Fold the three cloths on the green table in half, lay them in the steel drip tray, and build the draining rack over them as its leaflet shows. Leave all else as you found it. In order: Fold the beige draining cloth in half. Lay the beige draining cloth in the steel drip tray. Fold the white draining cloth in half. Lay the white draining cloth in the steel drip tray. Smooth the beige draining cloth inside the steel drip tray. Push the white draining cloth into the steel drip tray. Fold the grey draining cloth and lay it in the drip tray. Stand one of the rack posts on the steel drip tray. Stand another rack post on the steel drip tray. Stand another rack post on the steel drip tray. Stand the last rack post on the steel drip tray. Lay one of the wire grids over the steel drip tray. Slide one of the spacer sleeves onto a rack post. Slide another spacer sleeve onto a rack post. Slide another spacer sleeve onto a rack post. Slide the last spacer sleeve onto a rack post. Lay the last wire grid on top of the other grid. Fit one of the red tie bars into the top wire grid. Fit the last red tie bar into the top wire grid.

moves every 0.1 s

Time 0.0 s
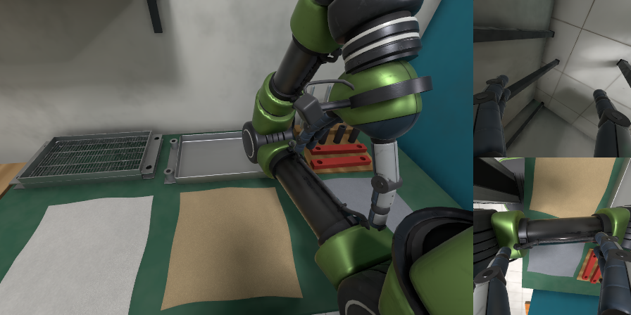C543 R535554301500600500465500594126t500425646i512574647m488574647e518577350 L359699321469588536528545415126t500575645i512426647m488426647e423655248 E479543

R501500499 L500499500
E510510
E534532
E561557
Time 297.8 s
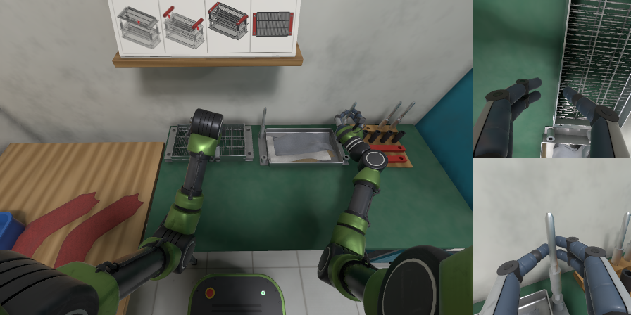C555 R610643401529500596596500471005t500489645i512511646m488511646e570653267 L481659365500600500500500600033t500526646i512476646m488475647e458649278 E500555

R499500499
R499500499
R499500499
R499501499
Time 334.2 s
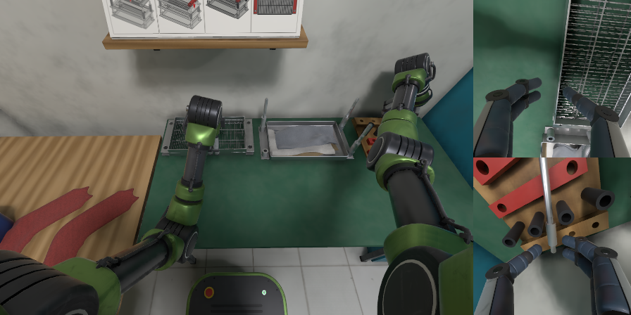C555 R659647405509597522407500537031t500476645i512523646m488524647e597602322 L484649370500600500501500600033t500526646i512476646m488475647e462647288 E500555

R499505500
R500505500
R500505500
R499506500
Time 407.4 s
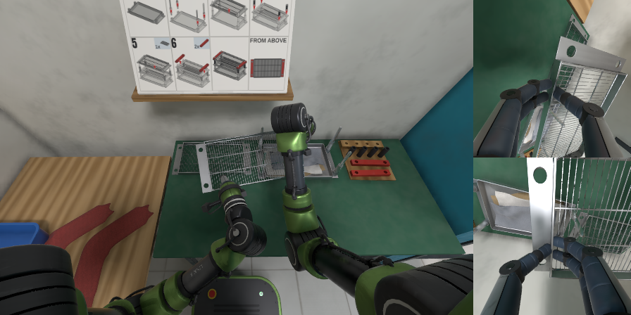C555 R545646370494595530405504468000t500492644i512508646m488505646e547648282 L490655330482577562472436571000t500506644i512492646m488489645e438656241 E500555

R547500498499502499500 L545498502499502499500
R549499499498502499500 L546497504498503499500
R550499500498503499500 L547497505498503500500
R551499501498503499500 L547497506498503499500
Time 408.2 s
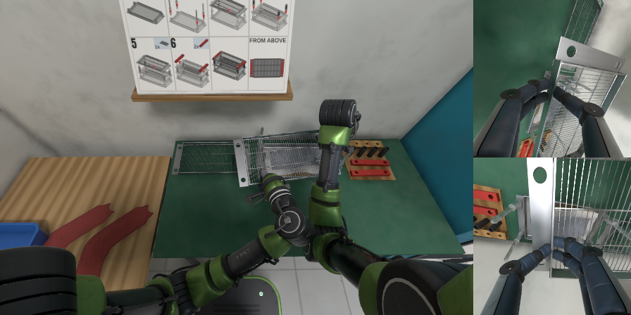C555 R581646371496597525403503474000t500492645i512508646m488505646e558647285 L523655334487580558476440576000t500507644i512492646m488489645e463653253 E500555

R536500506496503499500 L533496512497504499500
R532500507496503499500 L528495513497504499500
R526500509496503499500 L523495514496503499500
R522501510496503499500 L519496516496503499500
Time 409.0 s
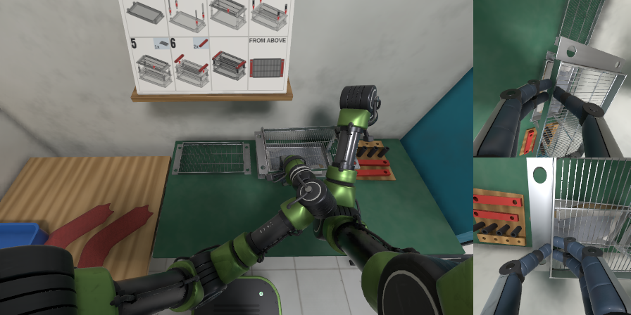C555 R599648379499599515402502481000t500492645i512508646m488505646e566639296 L539653346492586550482450584000t500507644i512492646m488489645e478647264 E500555

R510506525493502499500 L508499529494502499500
R508506525494502499500 L506498529495502499500
R506505523494502499500 L505498527495502500500
R504504522495502499500m500489496 L503498525495502500500
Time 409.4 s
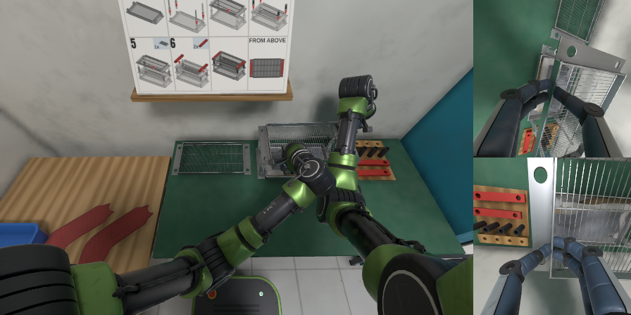C555 R603651387500600507401501484000t500492645i512508646m488505646e568633305 L541654356493590543484456588000t500507644i512492646m488489645e482643270 E500555

R503504520495501499500 L502499522496502500500
R502503517496501499500 L501499519497501499500
R501502514497501499500 L500499515497501499500
R500501510498501500500 L500498511
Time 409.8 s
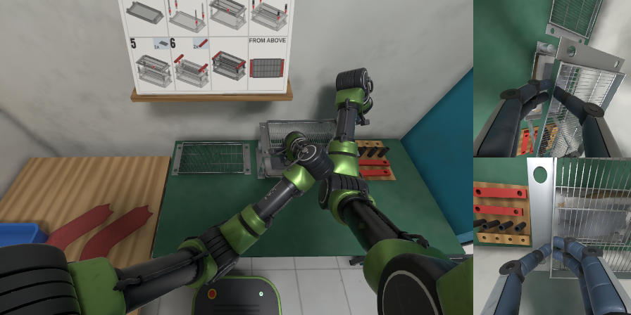C555 R607654393500600501401500486000t500492645i512508646m488505646e571628311 L545655363494592539486461591000t500507644i512492646m488489645e487642276 E500555

L499498507
R499499502
hold
hold
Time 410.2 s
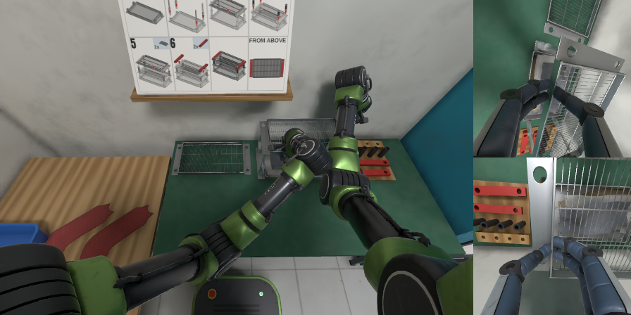C555 R604653395500600500401500486000t500492645i512508646m488505646e569625312 L542654365495593537486463592000t500507644i512492646m488489645e485639277 E500555

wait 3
R497498499 L498499498
hold
hold
R498498498
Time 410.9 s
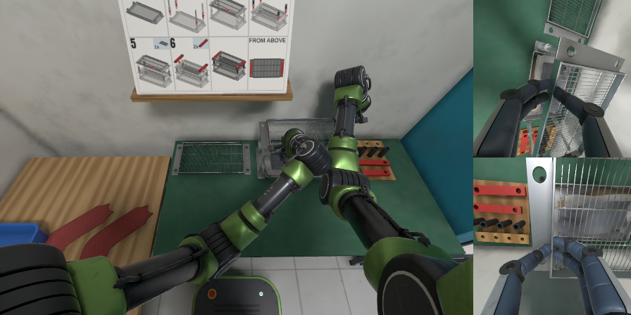C555 R604653396500600500401500486000t500492645i512508646m488505646e569625313 L542654365495593537486462592000t500507644i512492646m488489645e485640277 E500555

L499498499
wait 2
L499499499
R498500498 L498500499
R498502498 L498502498
R498503498m500488494 L498503498
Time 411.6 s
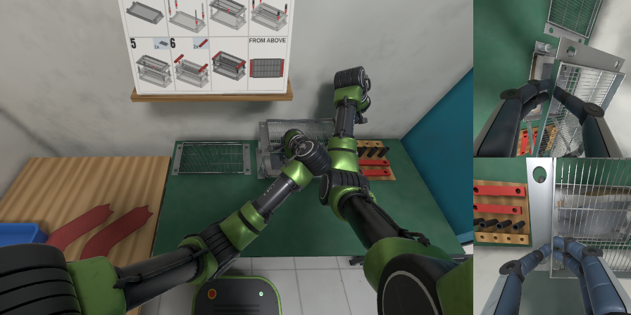C555 R604654395500600500401500486000t500492645i512508646m488505646e569625312 L542655365495593537486462592000t500507644i512492646m488489645e484640277 E500555

R498504498 L499504498
R498504498 L499504499
R498504498 L499504499
R498504498 L499504499
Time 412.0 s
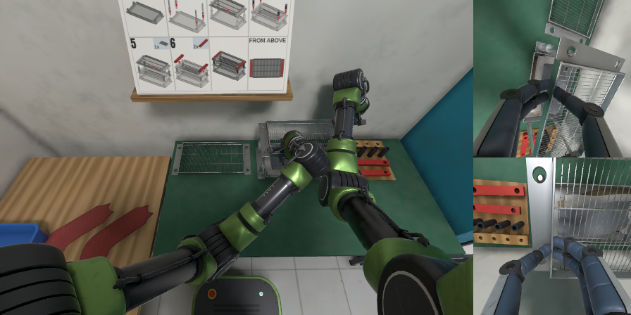C555 R604656395500600500401500486000t500492645i512508646m488505646e568626312 L542657365495593537486462592000t500507644i512492646m488489645e484640276 E500555

R499505498 L499504499
R499505498 L499505499
R499505498 L499505499
R498504499 L499505499
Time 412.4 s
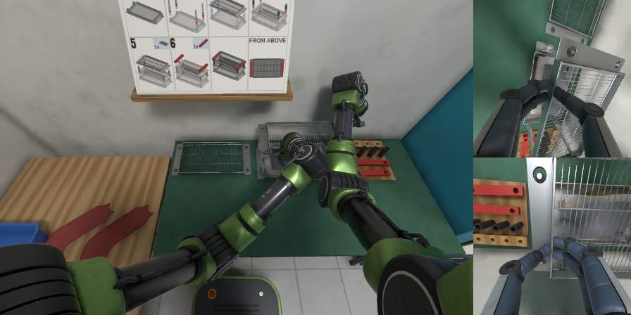C555 R604658395500600500401500486000t500492645i512508646m488505646e568626311 L542658365495593537486462592000t500507644i512492646m488489645e483641276 E500555

R498504499 L499505499
R498504499 L499504499
R499504498 L499504499
R499503498 L499503499
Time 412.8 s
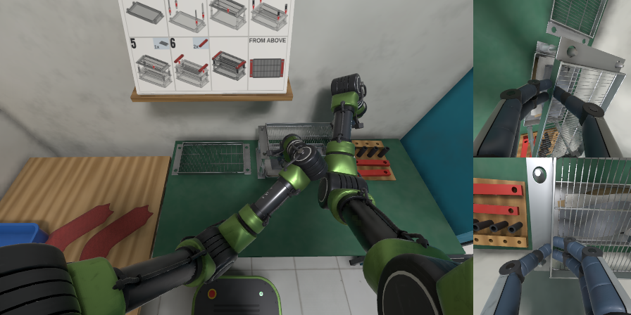C555 R604660395500600500401500486000t500492645i512508646m488505646e568627311 L542661365495593537486462592000t500507644i512492646m488489645e483641276 E500555

R499502498 L499502499
hold
hold
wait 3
R499499499 L499500498
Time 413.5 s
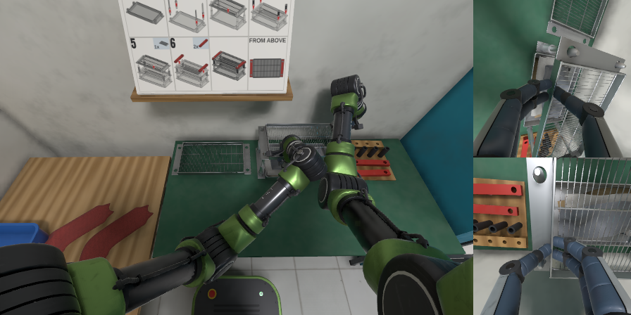C555 R604661395500600500401500486000t500492645i512508646m488505646e568627311 L542661365495593537486462592000t500507644i512492646m488489645e483641275 E500555

R499501499 L500502498
R499503499 L499504499
R499504498 L499504499
R499505498 L499505499500500500500
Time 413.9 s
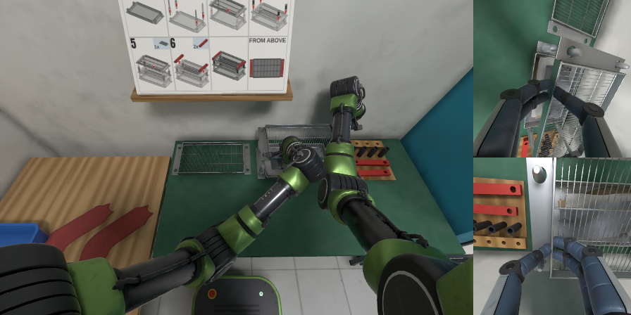C555 R604662395500600500401500486000t500492645i512508646m488505646e568627310 L542663365495593537486462592000t500507644i512492646m488489645e483641275 E500555

R498505498 L499505499
R498505499 L499505499
R498505499 L499505499
R499505498 L499505499
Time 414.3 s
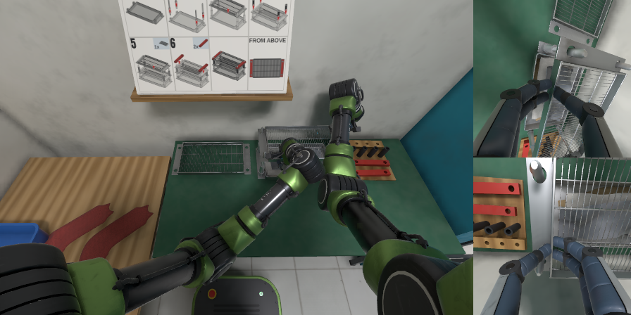C555 R603665395500600500401500486000t500492645i512508646m488505646e568628310 L542665365494593537486463592000t500507644i512492646m488489645e482642275 E500555

R499505498 L499505499
R499506498 L500505499
R499506499 L500506499
R499506499 L499506498
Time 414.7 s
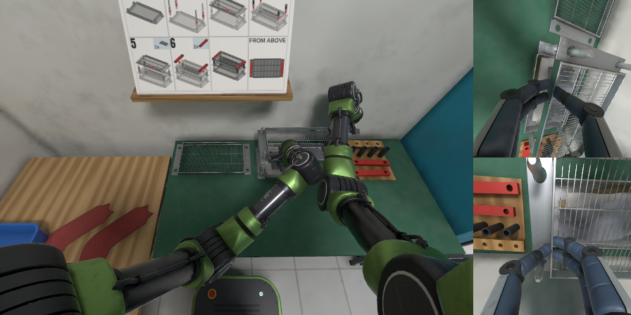C555 R604667395500600500401500486000t500492645i512508646m488505646e568628310 L542668365494593537486463592000t500507644i512492646m488489645e482642275 E500555

R499505498 L499506498
R498505498 L499505499
R499505498 L499505499
R499505499 L499505499
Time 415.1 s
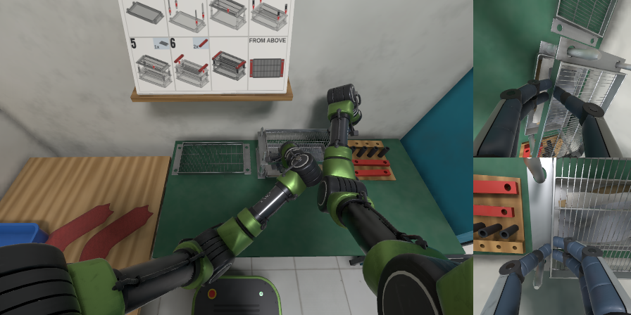C555 R604670395500600500401500486000t500492645i512508646m488505646e568628309 L542670365494593537486463592000t500507644i512492646m488489645e482642274 E500555

R499506499 L499506499
R498505499 L499506499
R498505498 L499506499
R499505498 L499506499
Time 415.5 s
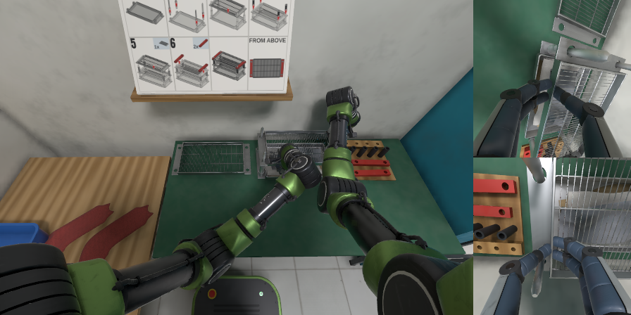C555 R604672395500600500401500486000t500492645i512508646m488505646e568629309 L542672365495593537486463592000t500507644i512492646m488489645e481642274 E500555

R499506498 L499505499
R499506499 L499505499t500482490i500515493m500518491
R499505499 L499505499
R499505499 L499506499
